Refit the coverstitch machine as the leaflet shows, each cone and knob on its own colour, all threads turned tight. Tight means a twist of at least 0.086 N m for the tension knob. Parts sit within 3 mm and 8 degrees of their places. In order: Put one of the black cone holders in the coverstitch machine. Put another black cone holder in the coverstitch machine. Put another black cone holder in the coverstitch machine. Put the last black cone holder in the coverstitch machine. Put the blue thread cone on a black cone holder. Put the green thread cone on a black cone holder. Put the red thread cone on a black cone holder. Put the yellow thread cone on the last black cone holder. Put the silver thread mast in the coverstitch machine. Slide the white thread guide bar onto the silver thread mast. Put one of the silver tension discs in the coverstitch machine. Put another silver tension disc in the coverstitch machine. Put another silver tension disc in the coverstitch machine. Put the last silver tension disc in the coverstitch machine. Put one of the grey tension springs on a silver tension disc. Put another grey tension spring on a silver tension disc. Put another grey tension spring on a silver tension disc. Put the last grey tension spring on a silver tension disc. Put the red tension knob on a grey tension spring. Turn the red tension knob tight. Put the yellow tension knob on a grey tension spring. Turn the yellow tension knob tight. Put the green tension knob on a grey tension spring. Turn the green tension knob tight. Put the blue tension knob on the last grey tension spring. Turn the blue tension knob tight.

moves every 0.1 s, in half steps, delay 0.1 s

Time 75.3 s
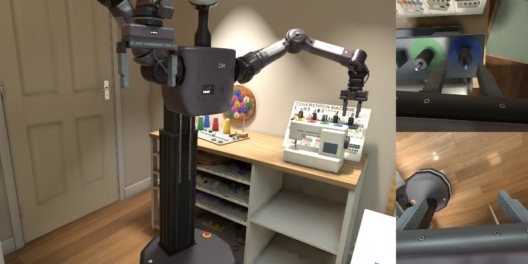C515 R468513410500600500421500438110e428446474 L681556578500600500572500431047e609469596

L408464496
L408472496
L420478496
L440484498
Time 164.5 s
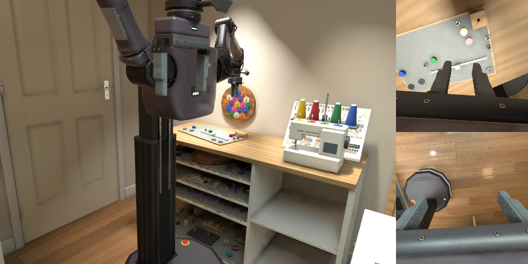C515 R489513384500600500440500420110e434446435 L552560692500600500538500408032e526456622

L426576483500474500500
L426576483500476500500
L432580483500478500500
L437586484502480500500
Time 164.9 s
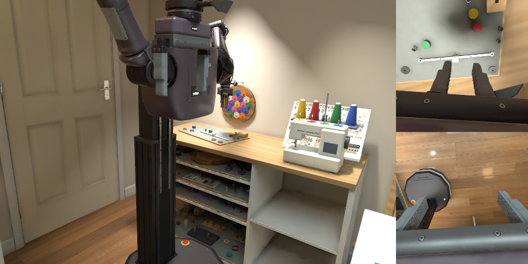C515 R489513384500600500440500420110e434446435 L536578688500600499555499417032e516462626

L447590485502482500500
L459594489500486500500
L474588495500492500500e484558530
L484574498500496500500
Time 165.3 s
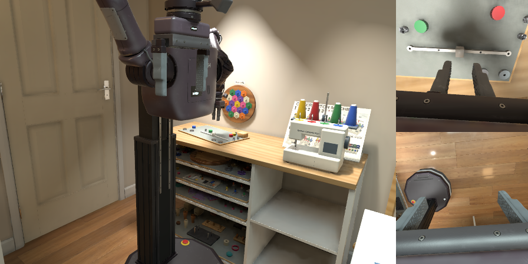C515 R489513384500600500440500420110e434446435 L527596685500600500564500423032e511473632

L492552497
L496532498
L498514500
L498502500502498500500
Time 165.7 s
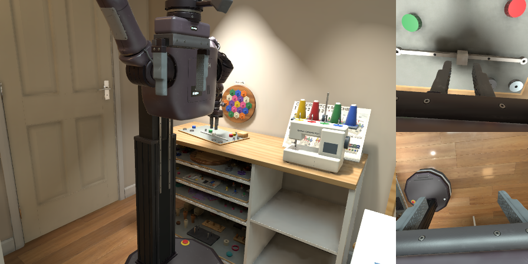C515 R489513385500600500440500420110e434446435 L526607685500600499564499423032e511479635

hold
L498498500500500500500
L500502500
L502514500
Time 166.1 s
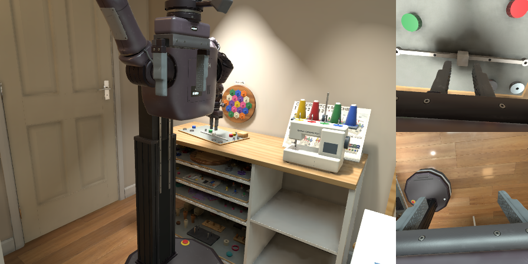C515 R489513384500600500440500420110e434446435 L526607685500600500565500424032e511479635

L502528500
L502532500
L500528500
L500520500500500500500
